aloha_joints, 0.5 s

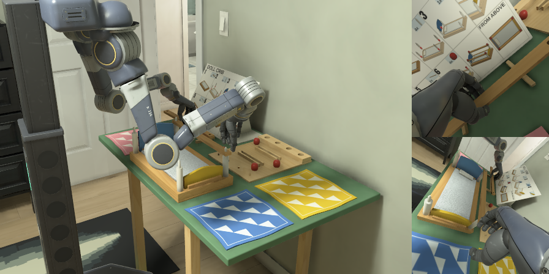R joints 49 28 -37 93 57 -108 -73, 423 -228 212, 0 0 -100, 17 99 0, 46, tips 15 16 124, 21 77 126, 4 77 125, -13 77 121, -28 80 109. L joints 18 21 10 67 16 -55 -34, 546 360 64, 0 0 -100, -100 0 0, 21, tips 16 -28 124, 21 -64 125, 4 -63 125, -13 -60 122, -28 -60 109. Torso joints 671. Base. Camera -229 -1321 783, 42 82 -40, 89 -46 0
[0.321, 0.359, 0.173, 1.177, 0.285, -0.967, -0.601, 0.22, 0.016, -0.028, 0.124, 0.021, -0.064, 0.125, 0.004, -0.063, 0.125, -0.013, -0.060, 0.122, -0.028, -0.060, 0.109, 0.861, 0.484, -0.648, 1.618, 1.002, -1.888, -1.277, 0.48, 0.015, 0.016, 0.124, 0.021, 0.077, 0.126, 0.004, 0.077, 0.125, -0.013, 0.077, 0.121, -0.028, 0.080, 0.109, 0.671, 0.000, 0.000, 0.000]

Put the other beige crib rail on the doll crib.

[0.306, 0.374, 0.161, 1.410, 0.247, -1.209, -0.513, 0.07, 0.014, -0.047, 0.119, 0.020, -0.053, 0.123, 0.004, -0.058, 0.123, -0.013, -0.056, 0.121, -0.028, -0.060, 0.109, 0.861, 0.484, -0.648, 1.618, 1.002, -1.888, -1.277, 0.48, 0.015, 0.016, 0.124, 0.021, 0.077, 0.126, 0.004, 0.077, 0.125, -0.013, 0.077, 0.121, -0.028, 0.080, 0.109, 0.671, 0.000, 0.000, 0.000]
